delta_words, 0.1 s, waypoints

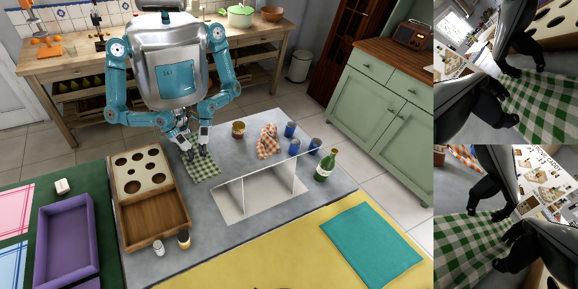R -140 893 761, 0 100 0, 76 0 -65, 43, tips 15 18 124, 21 75 126, 4 76 125. L -56 892 799, 0 100 0, 1 0 100, 43, tips 15 -18 124, 21 -75 126, 4 -76 125. Base. Camera 928, 1 73 69, 100 -2 0

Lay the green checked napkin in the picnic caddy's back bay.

R down 17 tipaway 0 open 1t500500500i500499500m500500500 L left 2 down 20 tipaway 0 open 1t500500500 B500500500
